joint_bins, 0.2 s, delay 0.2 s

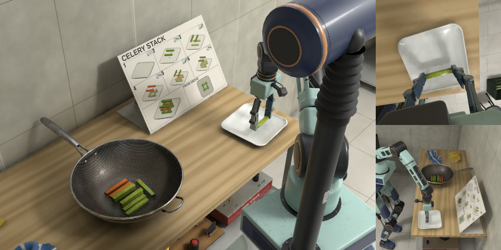R joints 34 53 7 88 -8 40 -40, 514 -269 50, 0 1 -100, 29 -96 -1, 80. Torso joints 413. Base. Camera -525 738 1204, 64 -43 -64, -56 -83 0

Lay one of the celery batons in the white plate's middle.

127 131 128 127 128 126 128 142 128 128 128 128
